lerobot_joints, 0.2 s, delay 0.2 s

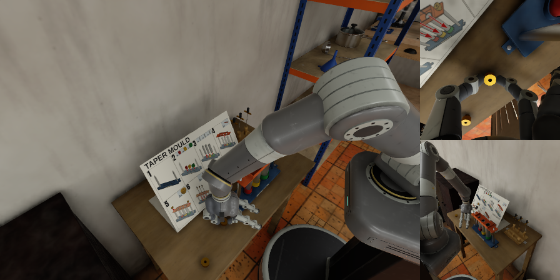R joints -44 49 -26 111 27 39 140, 501 179 28, -7 -3 -100, -92 -38 8, 24, tips 0 -25 176, 30 124 157, 0 23 179, -30 125 157. Torso joints 817. Base. Camera 380 552 822, 30 -65 -69, -91 -41 -1
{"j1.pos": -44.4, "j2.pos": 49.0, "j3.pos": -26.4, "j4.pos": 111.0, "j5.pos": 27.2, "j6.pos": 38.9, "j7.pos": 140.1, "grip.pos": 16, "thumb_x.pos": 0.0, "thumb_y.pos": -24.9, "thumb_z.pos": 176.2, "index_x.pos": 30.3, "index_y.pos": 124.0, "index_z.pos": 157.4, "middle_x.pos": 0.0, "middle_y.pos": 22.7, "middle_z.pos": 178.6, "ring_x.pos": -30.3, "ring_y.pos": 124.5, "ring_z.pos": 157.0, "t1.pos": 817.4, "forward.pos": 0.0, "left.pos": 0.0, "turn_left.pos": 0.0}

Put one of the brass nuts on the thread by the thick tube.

{"j1.pos": -46.4, "j2.pos": 45.2, "j3.pos": -28.8, "j4.pos": 112.6, "j5.pos": 24.5, "j6.pos": 41.8, "j7.pos": 140.6, "grip.pos": 5, "thumb_x.pos": 0.0, "thumb_y.pos": -17.9, "thumb_z.pos": 173.4, "index_x.pos": 30.3, "index_y.pos": 118.3, "index_z.pos": 162.1, "middle_x.pos": 0.0, "middle_y.pos": 10.8, "middle_z.pos": 173.7, "ring_x.pos": -30.3, "ring_y.pos": 117.4, "ring_z.pos": 163.1, "t1.pos": 817.5, "forward.pos": -0.1, "left.pos": 0.0, "turn_left.pos": 0.0}
